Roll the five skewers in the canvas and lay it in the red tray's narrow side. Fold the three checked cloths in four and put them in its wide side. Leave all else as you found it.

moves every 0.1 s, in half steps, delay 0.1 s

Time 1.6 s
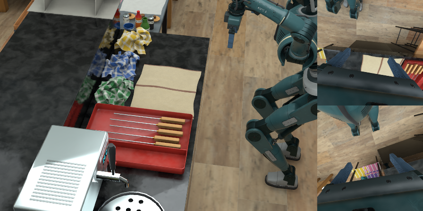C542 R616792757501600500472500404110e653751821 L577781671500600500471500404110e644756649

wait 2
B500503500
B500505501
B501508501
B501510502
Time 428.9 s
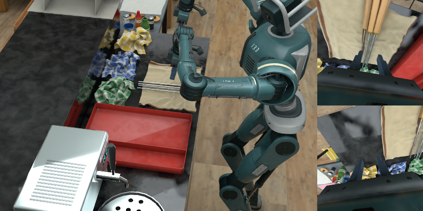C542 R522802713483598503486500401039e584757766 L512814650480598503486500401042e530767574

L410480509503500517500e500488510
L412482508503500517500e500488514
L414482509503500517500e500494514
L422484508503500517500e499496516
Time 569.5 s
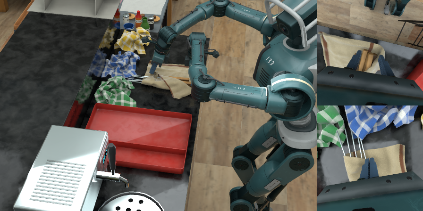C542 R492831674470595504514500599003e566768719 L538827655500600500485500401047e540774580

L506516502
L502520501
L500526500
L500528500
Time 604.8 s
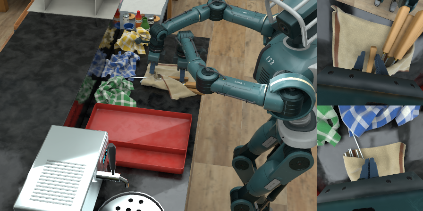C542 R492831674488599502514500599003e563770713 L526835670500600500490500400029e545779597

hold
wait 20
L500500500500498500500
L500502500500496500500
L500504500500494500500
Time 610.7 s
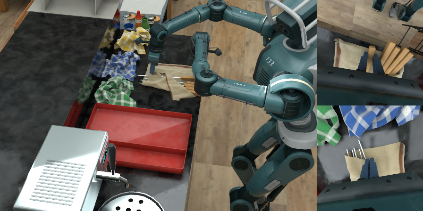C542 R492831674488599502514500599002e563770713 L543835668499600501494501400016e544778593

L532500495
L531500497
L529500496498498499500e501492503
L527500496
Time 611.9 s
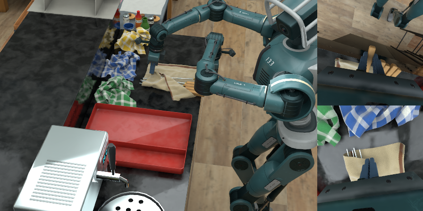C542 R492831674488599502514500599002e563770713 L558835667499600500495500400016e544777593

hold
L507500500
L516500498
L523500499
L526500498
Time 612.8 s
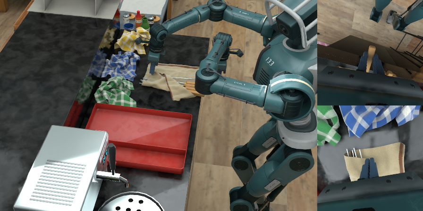C542 R492831674488599502514500599002e563770713 L567834667499600500495500400016e544778595

L537500496
L537500496
L538500497
L536500498
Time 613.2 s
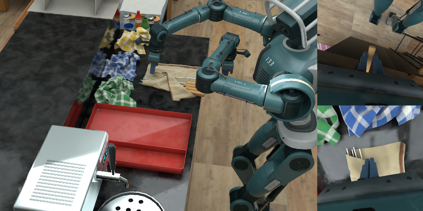C542 R492831674489599502514500599002e563770713 L574834666498600500495500400016e545778597

L531500497
L523500499
L520500499
hold
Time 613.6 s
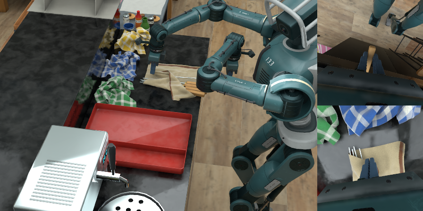C542 R493831674489599501514500599002e563770712 L579834666498600500495500400016e546778599

hold
hold
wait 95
R489498502
R486498503
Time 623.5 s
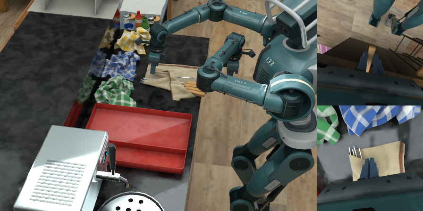C542 R493832674490599502514500599002e563770712 L579834666498600500495500400016e546778599

R486496503
R483494503
R479494503
R480496501
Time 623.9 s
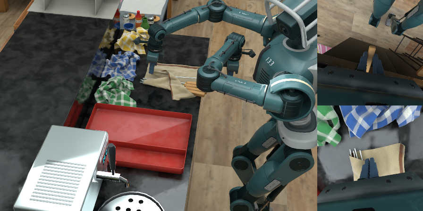C542 R491831674490599501514500599002e562771711 L579834666498600500495500400016e546778599

R481498504
R479496505
R478494504
R479494503
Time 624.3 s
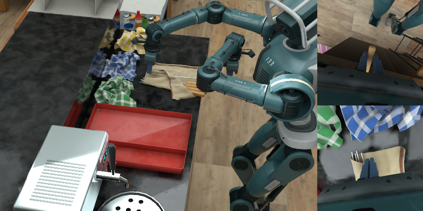C542 R489831674490600501514500599002e561771708 L578834666497600500495500400016e546778599

R481496504
R481496504
hold
R485494504
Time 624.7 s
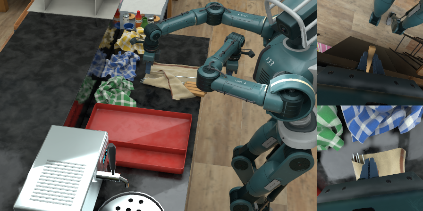C542 R487831674491600501514500599002e560772706 L578834666496600500495500400016e546777599

hold
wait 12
R489494505 L510502500
R493494503 L504502501
R499494502e503486509 L497502501
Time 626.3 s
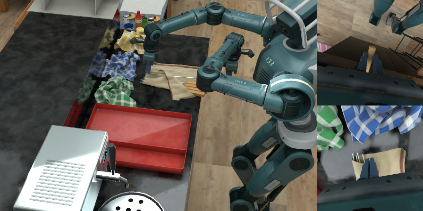C542 R487831674490600501514500599002e560772706 L577834666497600500495500400016e546778599

R504496498e507486512 L489502502
R509496497e505494513 L479502503
R511498498 L473502504
R509498497 L471500504
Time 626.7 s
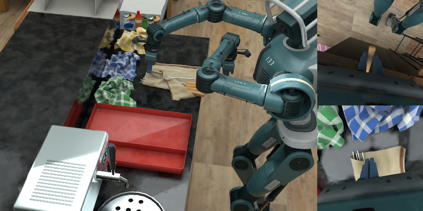C542 R489830674488599502514500599002e561770709 L574835666499600500495500400016e545778597

R508498496 L469500503
R505498496 L470500501
R502498497 L471500504500502500500
R499496497 L472500505500504500500
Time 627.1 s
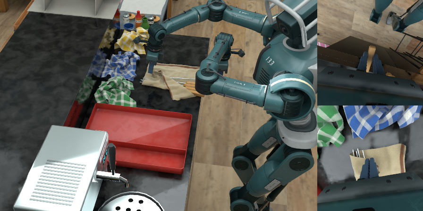C542 R490830673488599502514500599002e562769710 L567835667500600500495500400016e544778595

R499496497 L471500504
R501496496 L471500504500504500500
R501496496 L471500504
R501496496 L472500505502502501500
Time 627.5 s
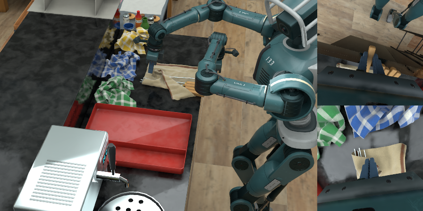C542 R490829672488599502514500599002e562769710 L561835667500600500492500400016e544778595

R501496496 L472500505502504501500e498490496
R501496496 L475500505e500492500
R499494494 L477498506500504500500
L478498507500506500500
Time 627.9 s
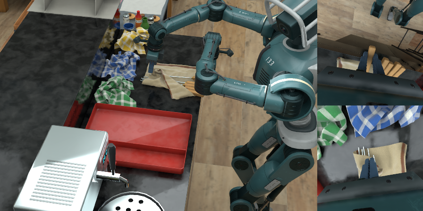C542 R490828671488599502514500599002e562769709 L555835668500600500490500400016e544778594

R499496497 L478500507500506500500
R499496497 L478500507500506500500
R501496496 L481500506
L484500506500504500500
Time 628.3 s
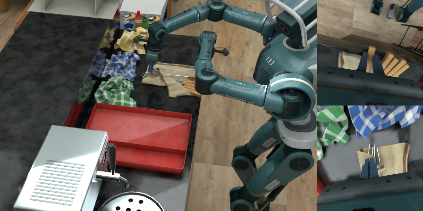C542 R490827670488599502514500599002e561768709 L550835670500600500486500401016e544778595

R499498497 L488500504500506500500
hold
L499500502
hold
hold
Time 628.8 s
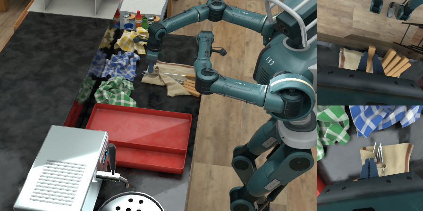C542 R490826670488599502514500599002e561768708 L548835670500600500484500401016e544778595

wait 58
R501498498
R503494495
R504490491
R502490489
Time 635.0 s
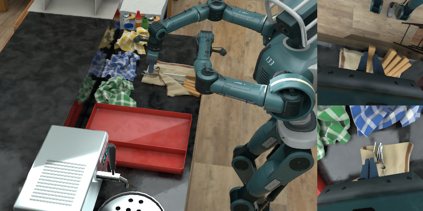C542 R491826670488599502514500599002e561768708 L548835670500600500484500401016e545778596

R503488488
R505486486
R505486486
R505486486 L500500500
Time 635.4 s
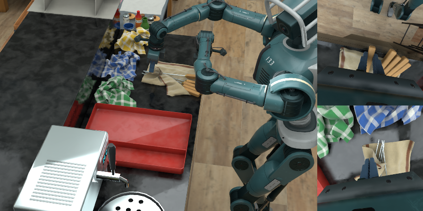C542 R492823667488599502514500599002e561766708 L548835670500600500484500401016e545778596

R503488488
R503488488
R505490489
R503492492
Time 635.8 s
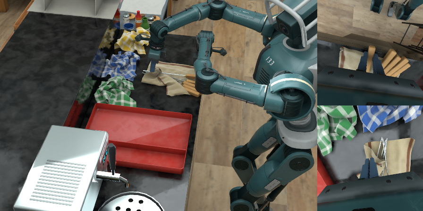C542 R493820664488599502514500599002e561765707 L548835670499600500485500401016e544778595

R501496496
hold
hold
hold
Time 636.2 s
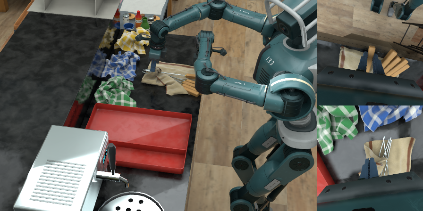C542 R493820663488599502514500599002e561765706 L548835670499600500485500401016e544778595

hold
hold
R500498500
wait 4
R500498500 L502498501507504497500
R500494500 L502496501512504496500
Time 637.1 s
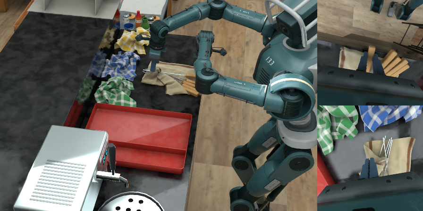C542 R493820663488599502514500599002e561764706 L548835670499600500485500401016e544778595

R502492501 L502494501515502496500
R502492501 L502492501515502496500
R501490503 L501494498515502496500
R501490503 L501494498515502496500
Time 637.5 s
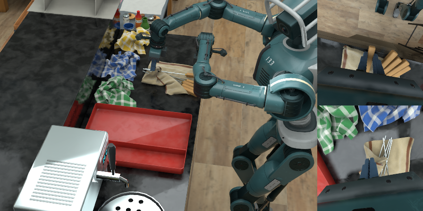C542 R493818664488599502514500599002e561764707 L548833671501599511484510402016e543779590

R502488504 L501494498518502495500
R502488504 L501494498521502495500
R502488504 L499494497521502495500
R502488504 L499494497521502495500
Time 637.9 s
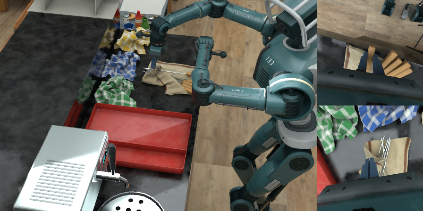C542 R493816665488599502514500599002e562763707 L548832670503597524484524404016e541782582

R501488506 L501496496521502495500
R502488504e503488502 L501496496521502495500e496514459
R502488504 L501496496521500495500
R501490503 L501498496521500495500
